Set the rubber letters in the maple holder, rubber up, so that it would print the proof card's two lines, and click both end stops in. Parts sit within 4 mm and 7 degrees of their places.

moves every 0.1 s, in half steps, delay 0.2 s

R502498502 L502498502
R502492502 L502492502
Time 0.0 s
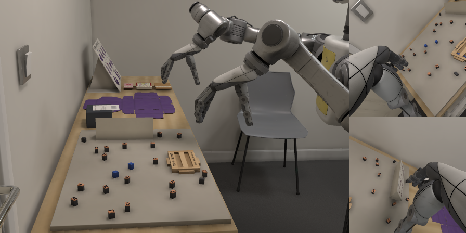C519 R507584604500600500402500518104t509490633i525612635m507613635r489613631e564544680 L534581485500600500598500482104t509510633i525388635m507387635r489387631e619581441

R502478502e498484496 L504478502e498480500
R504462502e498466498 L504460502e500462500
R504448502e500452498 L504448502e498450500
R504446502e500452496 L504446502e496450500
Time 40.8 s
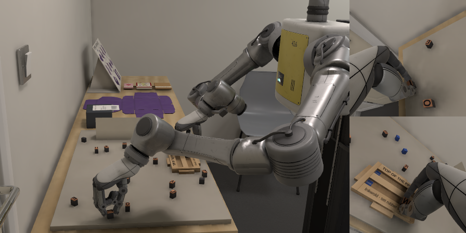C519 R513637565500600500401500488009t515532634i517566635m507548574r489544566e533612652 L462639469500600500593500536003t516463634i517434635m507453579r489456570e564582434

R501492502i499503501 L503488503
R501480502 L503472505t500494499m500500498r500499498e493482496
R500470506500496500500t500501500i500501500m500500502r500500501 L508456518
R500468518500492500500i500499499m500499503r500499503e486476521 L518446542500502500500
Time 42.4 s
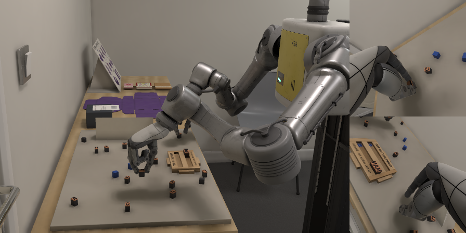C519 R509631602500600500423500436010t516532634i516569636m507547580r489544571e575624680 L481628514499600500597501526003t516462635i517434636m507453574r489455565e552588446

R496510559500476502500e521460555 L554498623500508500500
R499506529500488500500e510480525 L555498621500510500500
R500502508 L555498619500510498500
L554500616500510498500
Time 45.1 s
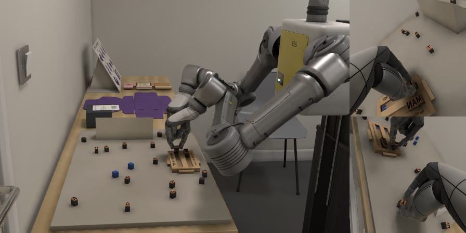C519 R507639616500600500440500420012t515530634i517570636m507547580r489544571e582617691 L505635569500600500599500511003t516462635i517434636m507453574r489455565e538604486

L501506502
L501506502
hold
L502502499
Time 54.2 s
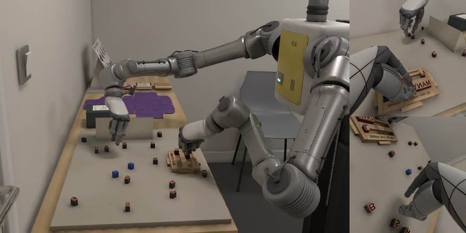C519 R445632573477597490539500408010t515532635i516569635m507547580r489543571e511579654 L515631558495586551599500511004t516465635i517437636m507453574r489455565e572614454

R470510503498520508500
hold
hold
hold
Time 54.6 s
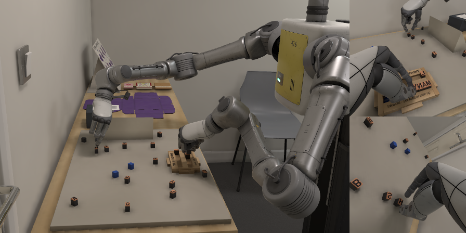C519 R434634575470595494519500402010t515532635i516569635m507547580r489543571e512580653 L515631558495586551599500511004t516465635i517437636m507453574r489455565e572614454

hold
hold
R502498499 L502500499
R503498497
L502498499
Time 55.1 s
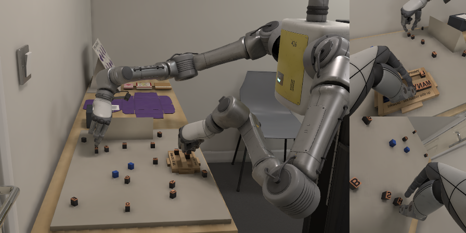C519 R434634574469595494519500402010t515532635i516569635m507547580r489543571e512580653 L515631557495586551599500511004t516465635i517437636m507453574r489455565e572614454

hold
hold
R501506496e494496490 L499508498498496500500
R501514494t500499500i500502500 L497518497498492500500
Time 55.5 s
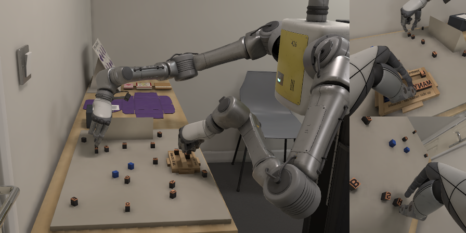C519 R434634574469595494519500402010t515532635i516569635m507547580r489543571e512580653 L515631557495586551599500511004t516465635i517437636m507453574r489455565e572614454

R501522496 L498518501500494500500
R502526499 L501512504
R502518500 L501512502
R502506500500498500500 L502512500
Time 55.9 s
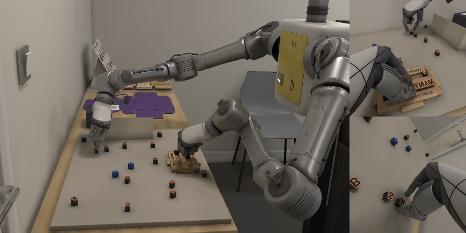C519 R434638573469595494519500402012t515531635i517570635m507547580r489543571e512581652 L514635557493586551599500514004t516465635i517437636m507453574r489455565e573617456

L502510500
R502496499500500500500 L501506502
L501502502
L502502500
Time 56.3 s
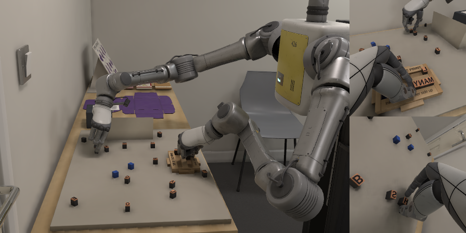C519 R434639573469595494519500402012t515531635i517571635m507547580r489543571e512582651 L514637558493586551599500514004t516465635i517437636m507453574r489455565e575617456

hold
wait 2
Rt501503500i500499500 Lt501496499i500503499
Rt501506500i500496500 Lt500499500i500501500
Rt501506500i500496500 Lt500501500i501500500
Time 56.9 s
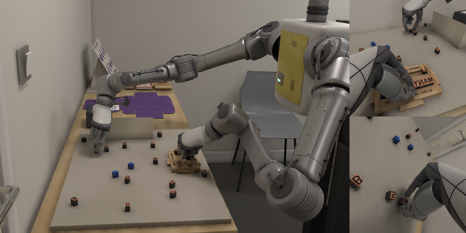C519 R434639573469595494519500402012t515531635i517570635m507547580r489543571e512582651 L514637557493586551599500514004t516465635i517437636m507453574r489455565e575617456

Rt501506500i500495500 Li500500499
Rt501505500i500495500 Lt500502500i500500499
Rt500503499i500497499 Li500499500
Rt501504498i501496498m500500497r500500498 Lt499504500i499497500
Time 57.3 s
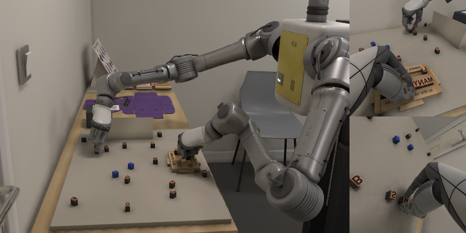C519 R434639573469595494519500402003t516537635i516567636m507547580r489543571e512582651 L514637558493586551599500514005t516465634i517435636m507453574r489455565e575617456

Rr500500497 Lt499506500i499496500
Rt501507498i501494499m500500496r500500497 Lt499507500
R504498501t501507499m500500497r500501497 Lt499507501
R504496501 L502498500t499506501i500499500
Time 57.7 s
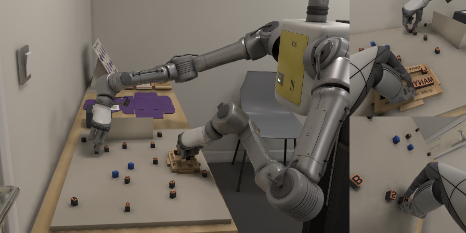C519 R434639573469595494519500402003t516538634i517566635m507547577r489543568e512582651 L514637557493586551599500514009t516468634i517432636m507453574r489455565e575617456

R502482500 L502488500
R504466499m500500498r500500499 L500476498t499505501
R515452498500506500500 L496468491498506501500t500499500i500499500m500500502r500501502e475472484
R531448493500516500500 L487468476496514501500t501495500r500501504
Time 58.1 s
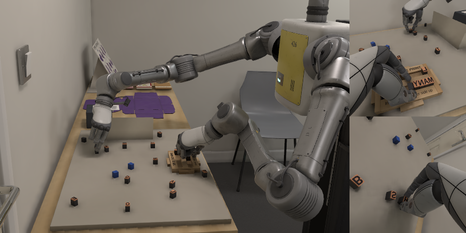C519 R434636573469595494519500402003t516538635i517566636m507548575r489544566e511581652 L514635557493586551599500514015t515474635i517432636m507453574r489455565e574617456

R559464486502536500500 L471478452490530500500t501494500m500500502r500501504
R590484477502552500500 L458490428484546498500m500500502r500500503
R615498469500564500500e547566534 L447496408481556501500i499501500m500500502r500500502
R624500465498568500500e549588504 L441496399481560503500m500500502
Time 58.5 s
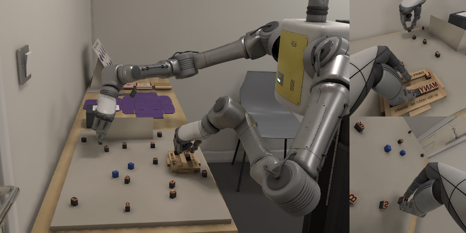C519 R442629571469595501502501400003t516538635i517566636m507548574r489544565e515582662 L510631551500588547600500499011t515469635i517431636m507453577r490456569e568602443

R626500465498572500500 L440494394482562506500m500500502
R624498465500574502500 L440494394482564508500m500500502
R622498464500574502500 L440494394483564510500
R622500466500572500500 L440494394484562513500
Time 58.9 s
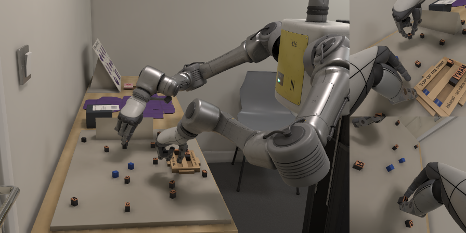C519 R467629565473595514455500411003t516538635i517566636m507548574r489544565e525600659 L499631530515594531591500458010t515468635i516431636m507453579r490456571e563570429

R621500468502572500500 L441494397484560515500
R616500471502570500500 L446494404486558515500
R590500479502554499500 L462494431491546512500
R559496478502532499500e492498442 L478496457496532509500
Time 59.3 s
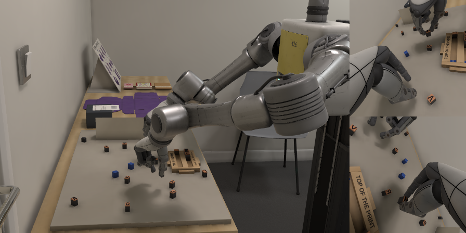C519 R491629559482595525417499444003t516538635i517566636m507548574r489544565e532615639 L487631508515598513564500423010t515468635i516432636m507453580r490456571e558550429

R541496475500518498500e408402489 L486498472495522505500
R533500492502518499500e355320509 L485498476495518505500
R529504507505522497500e369308496 L485498476497518505500
R529500507503522497500e417350471 L486500472497518505500
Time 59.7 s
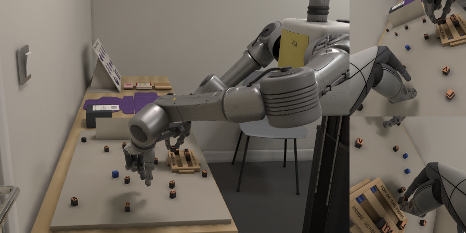C519 R505629554488595528406498466003t516538635i517566636m507548574r489544565e518600634 L481631497511599506544500410010t515468635i516432636m507453580r490456571e556551430

R533498498501522496500e451396457 L487498468497518505500
R539500493501522496500e466416446 L478502449496530509500
R541504492500524498500e474424438 L464506431497544514500
R528508497502518499500e483442452 L466510436497542514500
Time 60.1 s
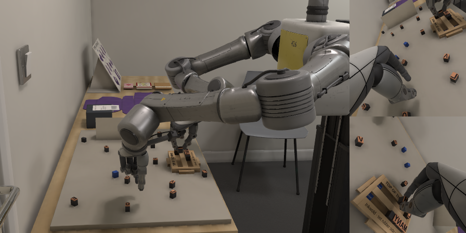C519 R511629554493595530402499481003t516538635i517566636m507548574r489544565e506575626 L477631489507600502530500405010t515468635i516432636m507453580r490456571e555553431

R513512499e492466475 L478510457498528510500
R503508503e496482493 L490506481497514505500
Re498494500
L502498500
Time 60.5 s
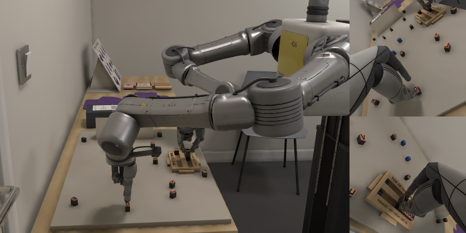C519 R515631554496595531401500489003t516538635i517566636m507548574r489544565e504567619 L471633479500600501508501400010t515468635i516432636m507453580r490456571e551557435

hold
hold
hold
L501496504
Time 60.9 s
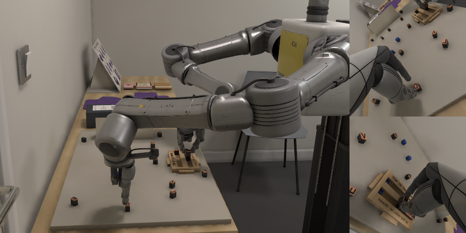C519 R515631554496595531401500489003t516538635i517566636m507548574r489544565e504567619 L471634478500600500508500400010t515468635i516432636m507453580r490456571e551557435

R501500504
hold
hold
hold
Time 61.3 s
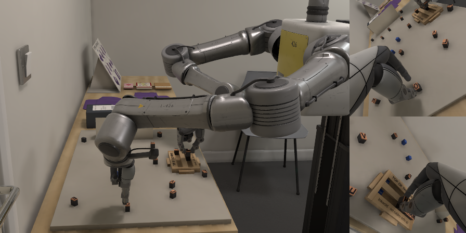C519 R515632554497595531401500489003t516538635i517566636m507548574r489544565e504567620 L471633479500600500508500400010t515468635i516432636m507453580r490456571e551557435

R505504503e498494500 L507504504500498500500t500501500i500498500
R507512506500498500500e496486499 L511514505500496500500
R507514506e497484497 L509524504
R503512505e497484495 L506526501
R501512504e497486495 L501518502
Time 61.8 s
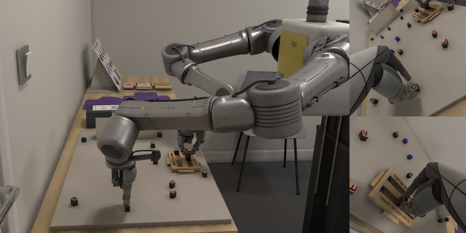C519 R515634555496595531401500488003t516538635i517566636m507548574r489544565e503565619 L472637479500600500510500400011t515469635i516430636m507453580r490456571e552558434

R501512504e496480493
R501508502e496480493 L501498502
R503506503e498484491
R503504503e498484493
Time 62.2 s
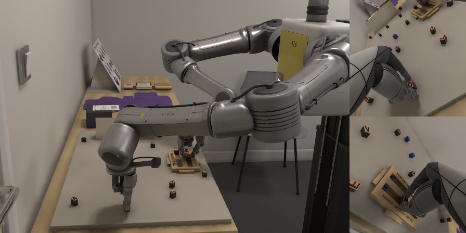C519 R515637555496595532401500488003t516538635i517566636m507548574r489544565e503562617 L472639479500600500510500400011t515469635i516430636m507453580r490456571e552560435

R501502502e496476493
hold
hold
hold
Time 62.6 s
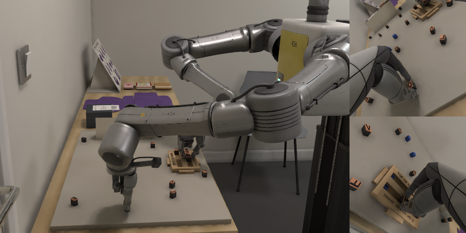C519 R515637555496595531401500488003t516538635i517566636m507548574r489544565e502558615 L472639479500600500510500400011t515469635i516430636m507453580r490456571e552560435

Rt500503499i500497499 Lt501495500i500504500
Rt500501500i500501500 Lt501493500i500506500
Rt500499500 Lt501493500i500506500
Ri500501500 Lt501494500i501506500
Rt500499500i500501500 Lt501496498i501505498
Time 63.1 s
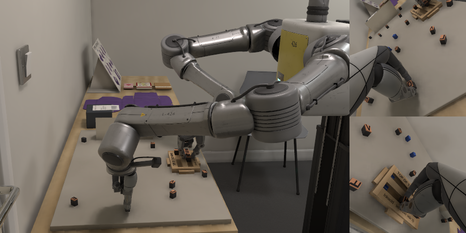C519 R515637555496595531401500488004t516537635i517567636m507548574r489544565e502558615 L472639479500600500510500400004t516464635i517434636m507453580r490456571e552560435

Rt500498500i500502500 Lt500495498i501506498m500500497r500500498
Rt499495500i499505500 Lr500500497
Rt499494500i499506500 Li500504499m500500496r500500497
Ri499506500 Lm500500497r500500497
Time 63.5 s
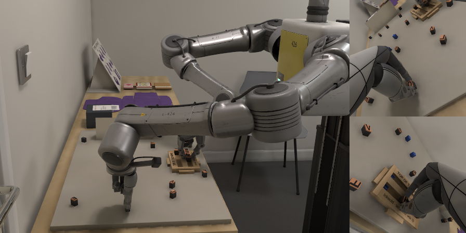C519 R515637555496595531401500488007t516535635i517568636m507548574r489544565e502558615 L472639479500600500510500400004t516464635i517435636m507453578r490456569e552560435

hold
R501492502t500498500e498488500 L503488503
R501480502t500500499i500499500m500499507r500499506e498472493 L503472505
R500470506500494500500t500502499i500499500e495462503 L508456518500508500500
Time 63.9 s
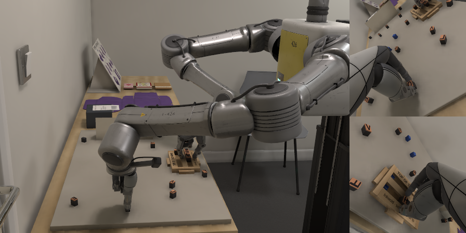C519 R515637555496595531401500488014t515531635i516574636m507548573r489544565e502558615 L472638479500600500510500400004t516464635i517435636m507453575r490456566e552560435

R499468514500486500500t501506499i501495499m500500503r500500503e493460519 L518446542500522500500
R491476535502468500500t500501500i500498500m500501501r500500501 L531454576500538500500
R482488557505448503500t500499500 L538474604500550500500e461498534
R475498576507430504500t500502499i500496499m500500499r500500499 L546492621500560498500e449506547
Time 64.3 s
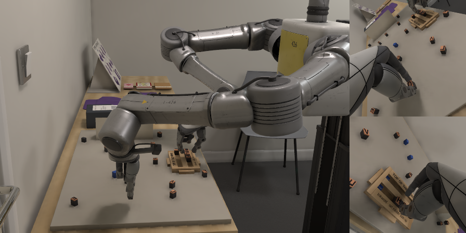C519 R514631558493595531403500477008t516535634i517571635m507547579r489543571e501550619 L475629486499600500496500400004t516464635i517435636m507453575r490456566e550556435

R474500586507420504500t500499500i500498500m500500501r500500501 L549496626500562498500e445510554
R475500591507414506500t500499500i500498500r500500501 L552500624500564500500e444514560
R475498591507414506500t500501500i500498500m500500499r500500498 L550496624500564500500m500500498r500499499
R475500593506414508500t500503500i500497499m500500497e568470692 L550498624500562498500
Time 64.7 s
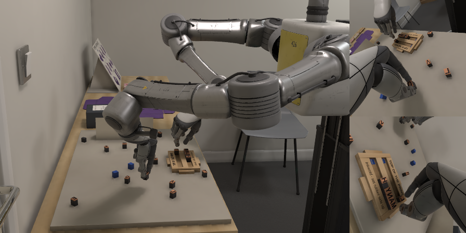C519 R507631576470592526434500425009t516533634i517569635m507547580r489543571e502538644 L486629514499600500449500414004t516464635i517435636m507452575r490456566e540557445

R472500594504412507500t500499501i499500500m500500501r500500501e593480696 L550498624500562498500
R470502598502412509500i500501501r500500502e606476677 L550498624500564500500
R468502597500412510500e613488650 L550498624500564500500
R468502595498412508500t500499500e620530637 L549498619500562500500
